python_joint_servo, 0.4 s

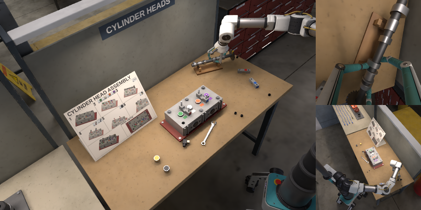R joints 57 58 -57 72 -125 79 -107, 629 -508 897, 20 -27 -94, 44 -83 33, 56, tips 0 2 197, 27 19 202, -59 36 199. Torso joints 441. Base. Camera 398 783 1952, 32 -58 -75, -92 -38 -10
arm.servo_j([0.995, 1.008, -0.999, 1.254, -2.187, 1.383, -1.869])
arm.gripper.move(0.056)
arm.move_thumb(0.000, 0.002, 0.197)
arm.move_index(0.027, 0.019, 0.202)
arm.move_middle(-0.059, 0.036, 0.199)
torso.move(0.441)
base.move(0.000, 0.000, 0.000)

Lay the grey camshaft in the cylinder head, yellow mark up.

arm.servo_j([1.017, 1.023, -0.992, 1.287, -2.182, 1.416, -1.860])
arm.gripper.move(0.042)
arm.move_thumb(0.000, 0.021, 0.187)
arm.move_index(0.013, 0.007, 0.199)
arm.move_middle(-0.048, 0.026, 0.199)
